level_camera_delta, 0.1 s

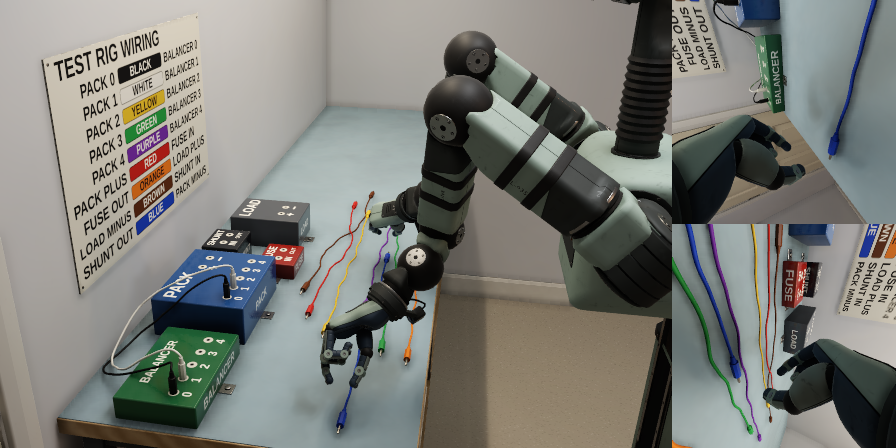R 114 607 1354, 14 71 69, -98 0 20, 13, tips 13 22 104, 12 57 105, 5 37 63, -9 34 55. L 13 605 829, -14 71 -69, 98 0 -19, 13, tips 13 -22 104, 13 -57 105, 5 -37 62, -8 -34 55. Base. Camera 678, 0 40 92, 100 -1 0

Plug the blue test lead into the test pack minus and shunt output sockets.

R500527499500500500498t501503500i501497500m500500500r500500500 L501528499500500500497t500497499i500502500m500500500r500500500 B500500500
